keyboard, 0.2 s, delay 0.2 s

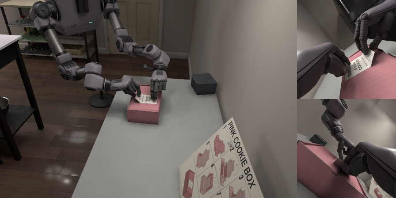R -41 609 947, 70 71 -7, 71 -70 7, 0, tips 15 40 124, 21 52 125, 5 50 125, -12 42 56, -28 40 51. L 39 617 938, -6 86 -50, 11 51 86, 0, tips 16 -43 122, 21 -58 125, 5 -57 125, -11 -40 66, -27 -38 60. Base. Camera 1506, 1 56 83, 100 -2 0

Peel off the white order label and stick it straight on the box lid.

R> d2 r2 thumb 0 -1 0 index 0 1 0 middle 0 1 0 L> z18 thumb -1 3 0
